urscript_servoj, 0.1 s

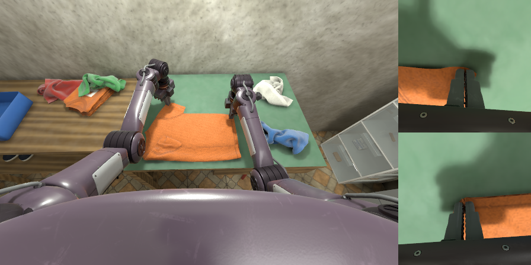R joints 24 -2 -9 79 7 -103 -90, 567 -162 14, 0 0 -100, -100 -4 0, 3. L joints 45 -2 -1 48 -23 -92 -93, 653 167 14, 1 0 -100, 88 -48 1, 2. Torso joints 689. Base. Head 0 60. Camera 122 0 623, 50 0 -87, 0 -100 0
servoj([0.4232, -0.0376, -0.1601, 1.3727, 0.1268, -1.7914, -1.5688]) # right
rq_move(249) # right
servoj([0.7805, -0.0406, -0.0222, 0.8308, -0.4041, -1.6027, -1.6227]) # left
rq_move(251) # left
set_torso([0.689])
set_base([0.000, 0.000, 0.0000])
set_head([0.0006, 1.0480])

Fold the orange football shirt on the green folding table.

servoj([0.4151, -0.0358, -0.1626, 1.3779, 0.1269, -1.7921, -1.5670]) # right
rq_move(252) # right
servoj([0.7629, -0.0387, -0.0186, 0.8470, -0.4093, -1.6037, -1.6215]) # left
rq_move(255) # left
set_base([0.000, 0.000, -0.0001])
